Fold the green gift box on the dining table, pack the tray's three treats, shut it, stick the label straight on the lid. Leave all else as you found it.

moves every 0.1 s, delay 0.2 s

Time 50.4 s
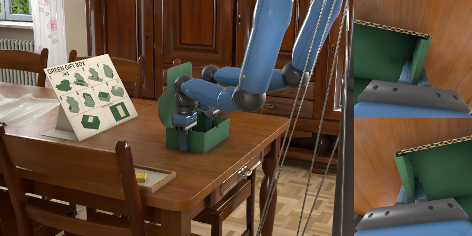C515 R532662775499600500454500411013e604598741 L506662725500600500454500411014e553599660

R501500499
R501500500500500500500
hold
R500500500
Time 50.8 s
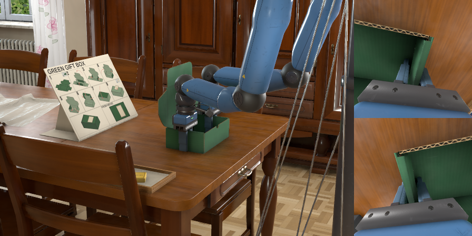C515 R532662774500600500454500411024e604598741 L506662725500600500454500411024e553599660

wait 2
L500500500
hold
R501499499 L501499500
hold
R501499499
L500500499
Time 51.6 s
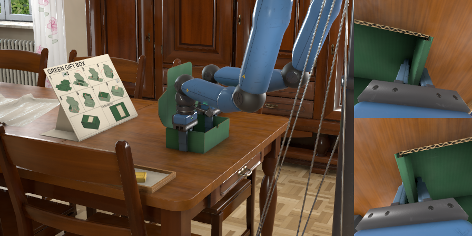C515 R532662774500600500454500411024e604598740 L507662725500600500454500411024e553599660

hold
R500499500500500500526 L500499500500500500540
R501487500501500501500 L501484500500500500540
R501470500502500503500 L501465499500500500540
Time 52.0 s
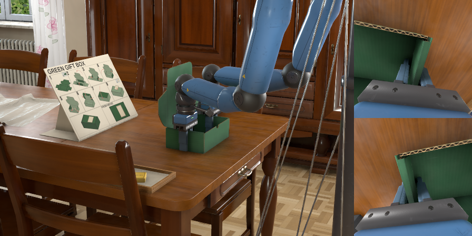C515 R532662774500600500454500411024e605598740 L507662725500600500454500411024e553599660

R502460499502500504500 L501454497500500500540
R502458499502501504500 L501452493500500500540
R503463503500503506500 L495465479499499500540
R506471508497507508500 L487484462499498499540
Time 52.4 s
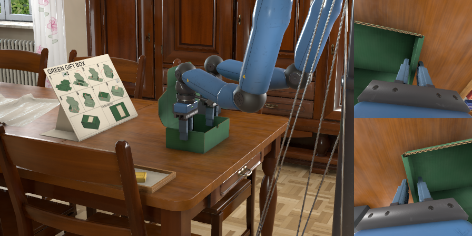C515 R533648774495600502454500411041e608599739 L507646724500600500454500411024e553599659

R508481512495510509500 L481496453500498499540
R508490514494512510500 L480499451500498500539
R508495514494512510500 L476500454
R508495515494512510500 L469501458499499500500
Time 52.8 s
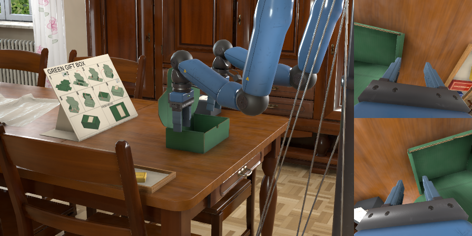C515 R536637778483599499444490418050e613600739 L501639708500600501456501410075e556600651

R508495516493512510500 L461502466499498500500
R508495516493512510500 L455503474
R508495516494513510500 L451503480499499501500
R508495515494513510500 L449503484499498501500
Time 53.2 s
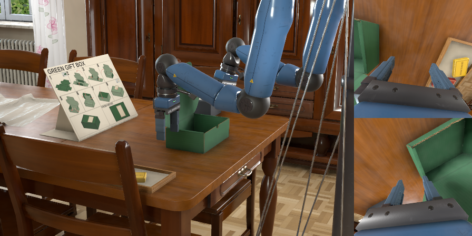C515 R539635785467594494433472431050e618601738 L486640691501600501458501409093e550600650

R508495515493512510500 L449503486
R507495515493512509500 L448502487
R504496515492513506500 L448502487500499500500
R500497514490514502500 L448502486
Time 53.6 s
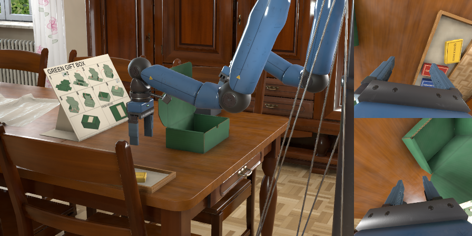C515 R543633791452587492427455448050e622601737 L464641684501600500460500408093e535595654

R495499511490513498500 L448503486500499501500
R492501509489511495500 L448503487500498501500
R489502507489510493500 L457509489
R488502505489510491500 L468517492
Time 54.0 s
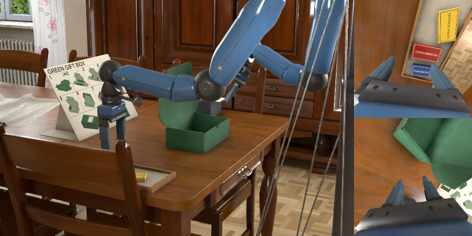C515 R542632797449585490419448471050e619600743 L442643678501600500462500408093e515584655

R488502504489509491500 L482515496
R488501504488509491500 L493505499
R489501505488509491500
R489501505489509491500
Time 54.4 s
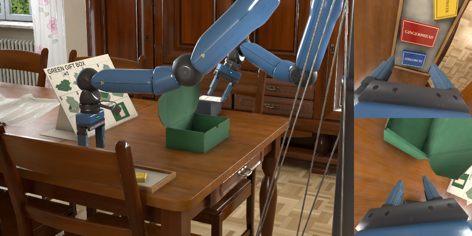C515 R537633799458589481411456492050e610597751 L430648675501600500462501407093e507577656

R488501504489509491500
R487501504489509491500
R487501504489509492500
R488501504489510492500
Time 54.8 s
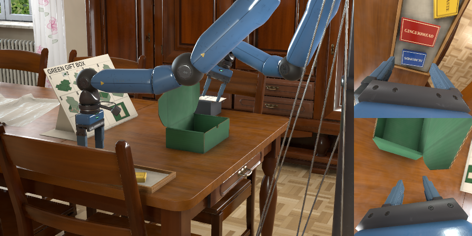C515 R531634801467590470406469512050e602592760 L430648675500600500462500407093e507577656

R488501505489510491500
R488501505489509491500
R487501505489509491500
R487500504489509492500
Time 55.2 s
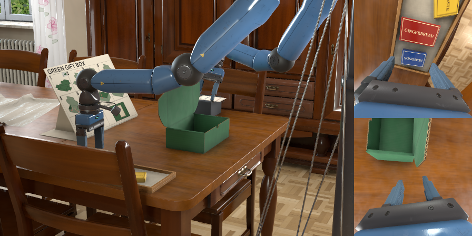C515 R526634803474588459406486530050e593584769 L430648675500600500462500407093e507577656

R492499503493506495500
R498499501497502498500
hold
R500499500
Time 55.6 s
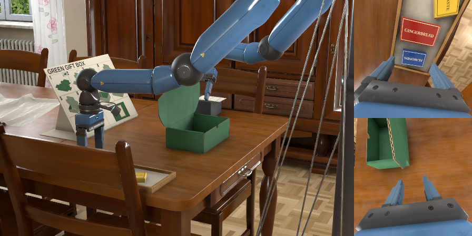C515 R521635805478584450409500541050e588577775 L430648676500600500462500407093e507577656

hold
R500500500 L500501500
L500512500500499500500
L499525499
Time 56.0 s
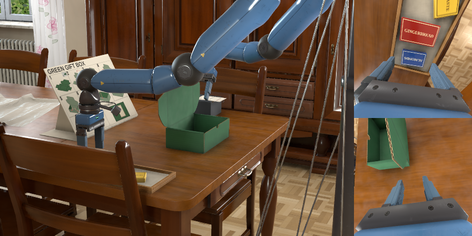C515 R521634805478584450409500541050e588577775 L430648675500600500462500407093e507577656

L499526499500499500500
L500518499
L500511500
L500507500
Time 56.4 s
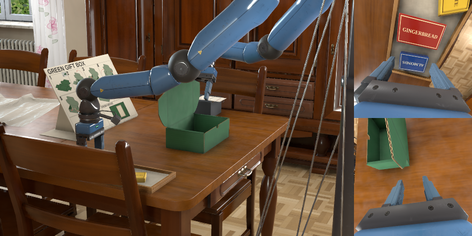C515 R521635805478584450409500541050e588577775 L430657675501600500464500407093e503574657

L500503500
hold
hold
L500500500500500500495
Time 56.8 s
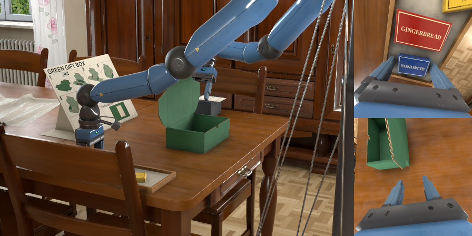C515 R521635805478584450409500541050e588577775 L430660675500600500464500407093e502572657

hold
hold
hold
L501499500500500500495
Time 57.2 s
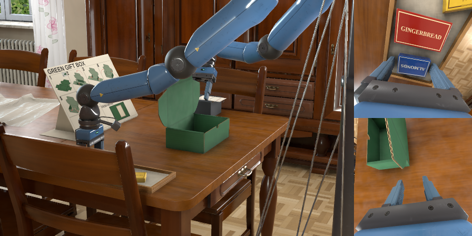C515 R521635805478584450409500541050e588577775 L430660675500600500464500407088e502572657

hold
L500500500500500500495
hold
L500500500500500501495
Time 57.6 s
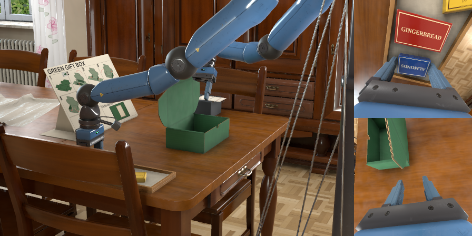C515 R521635805478584450409500541050e588577775 L430660675500600500464500407078e502572657

hold
L501500499500500500495
hold
hold
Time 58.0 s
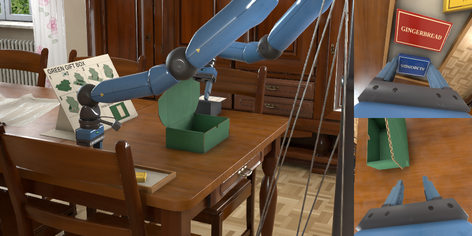C515 R521635805478584450409500541050e588577775 L430660675500600500464500407074e503573657

hold
L500480500
L502462501500499500500
L515459504500495500500
L530466508500490500500
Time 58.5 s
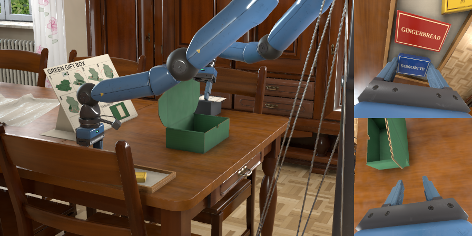C515 R521635805478584450409500541050e588577775 L430654675500600500464500407074e507577656

L542479511500486500500
L549491513500483499500
L552497514500482499500
L551498514500482499500
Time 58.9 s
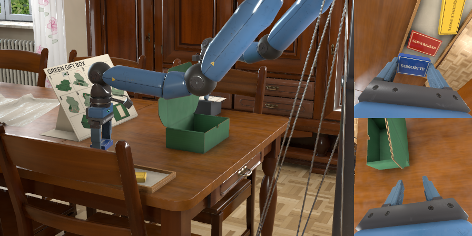C515 R521635805478584450409500540050e588577775 L444642679499600500480500402074e523589655

L551497514500482499500
L551497513500482499500
L552497513500482499500
L551497515500481499500
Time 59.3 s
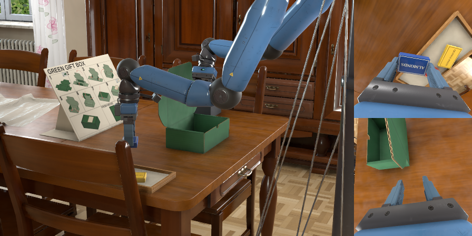C515 R521635805478584450409500540050e588577775 L466641685499600500507500400074e541597653

L550497519500481500500
L547497523500480500500
L542498530501479499500
L536498537501479499500
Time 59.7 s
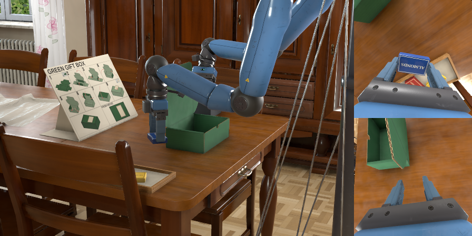C515 R521635805478584450409500540050e588577775 L488640692499600499535500406074e554600650

L530498543500479499500
L525498547500479500500
L523499548501479500500
L522499549501479500500
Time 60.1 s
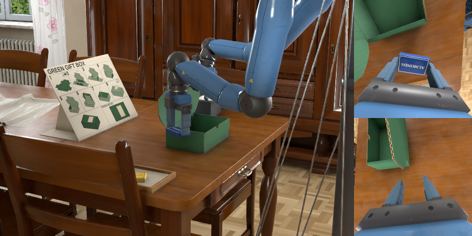C515 R521635805478584450409500541050e588577775 L502639709500600499563499422074e555600654

L522501549501480500500
L520505546501481500500
L513522533501486500500
L505539519501492499500
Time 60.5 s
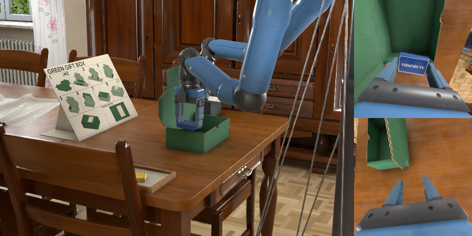C515 R521635805478584450409500541050e588577775 L512640729499600499583500445074e553597665

L499545509
L497540504
L498526501
L499512500
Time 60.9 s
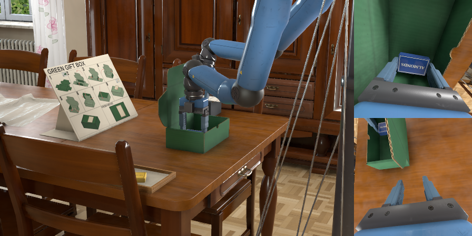C515 R521635805478584450409500541050e588577775 L514656737501600499589499454074e552596668

L500505500500500501500
L500506499
hold
hold
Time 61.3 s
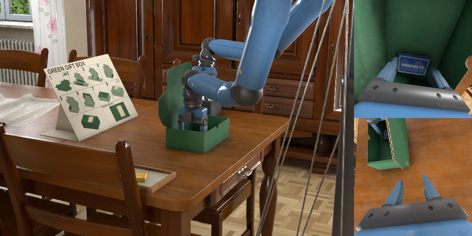C515 R522634805478584450409500540050e588577775 L513660737500600500589500454074e552596668

L499500501500500500500
hold
hold
hold
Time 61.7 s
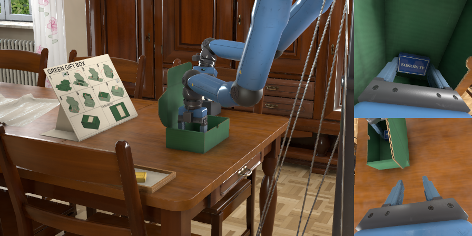C515 R521635805478584450409500541050e588577775 L513660738500600500589500454074e552596668

hold
L501501499500500500510
L500501499500500500509
hold
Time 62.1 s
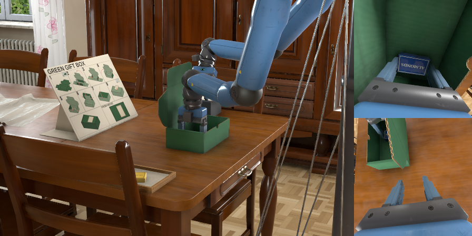C515 R521635805478584450409500541050e588577775 L513660738500600500589500454074e552596668

hold
hold
hold
hold
L501499500
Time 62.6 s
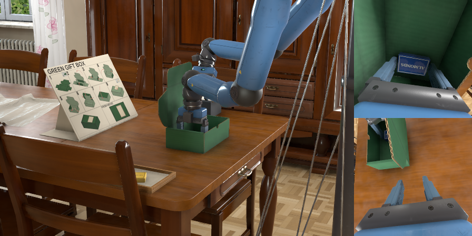C515 R521635805478584450409500541050e588577775 L513660737500600500589500454083e552596668

hold
hold
L500497500
L501483499
L503468498
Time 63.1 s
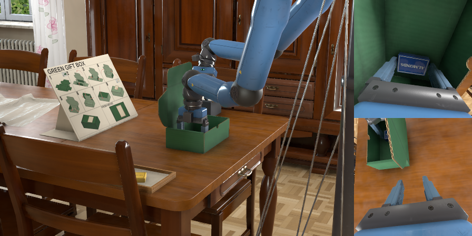C515 R521635805478584450409500541050e588577775 L513660737500600500589500454083e552596668

L502457496
L499455491499500500500
L491469475498499501500
L484487460497499501500
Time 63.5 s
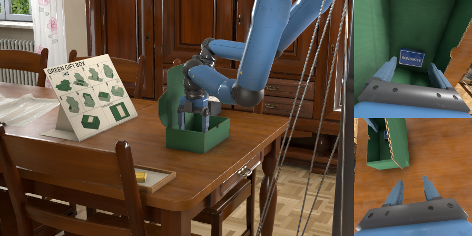C515 R521635805478584450409500540050e588577775 L514645736500600500589500454083e552597667

L480496452497499501500
L479499450497498501500
L479500450497498501500
L478500451496499501500
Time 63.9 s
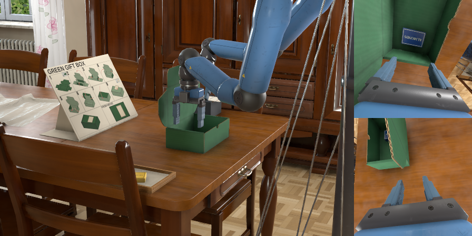C515 R521635805478584450409500541050e588577775 L506639719498600497589500455083e554599657

L475501453496499502500
L471501456497499502500
L465501460497498502500
L460502465496498502500
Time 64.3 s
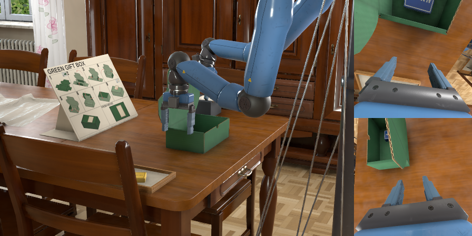C515 R521635805478584450409500541050e588577775 L496640698497600493590500457083e556601650

L456503470496499502500
L453503474496499502500
L452503476496498502500
L452502476496498502500
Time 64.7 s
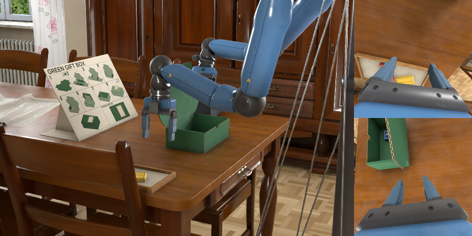C515 R521635805478584450409500541050e588577775 L478641684495599488591500459083e547599652

L452502476497499502500
L453504477497499502500
L462512481497499502500
L473518487
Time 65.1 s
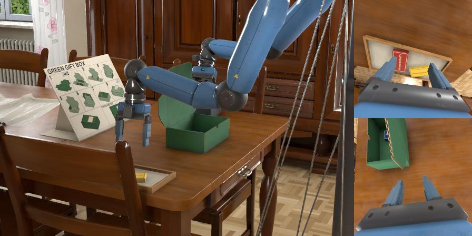C515 R521635805478584450409500541050e588577775 L458642673493598483592500461083e533594654

L486513493499500501500
hold
hold
L500499501
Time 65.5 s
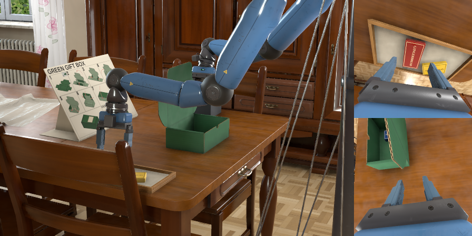C515 R521635805478584450409500541050e588577775 L448648668493598481593499462083e528592654

hold
hold
L499500500
hold
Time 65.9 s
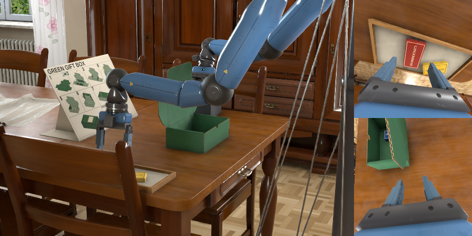C515 R521635805478584450409500541050e588577775 L448647668492598481593500462083e528592654

hold
hold
L500515498500500500491
L500528497
L500526498
